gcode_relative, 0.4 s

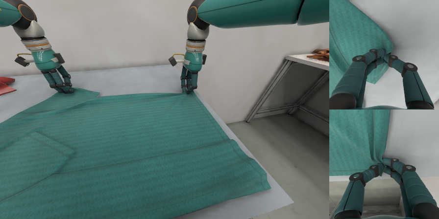R 591 -95 175, 1 1 -100, 97 23 1, 0, tips 0 -8 144, 12 5 147, -12 4 147. L 590 394 179, 2 -1 -100, 97 23 1, 0, tips 0 7 145, 12 -4 147, -12 -6 146. Base. Head 0 40. Camera 193 0 405, 76 0 -64, 0 -100 0

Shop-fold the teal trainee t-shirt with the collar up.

T1 G91 G1 X-2.4 Y-0.8 Z10.9 A0.5 B-2.2 C-0.1 S0.0
T2 G91 G1 X-2.6 Y-0.1 Z17.7 A0.7 B-1.9 C-0.1 S0.0
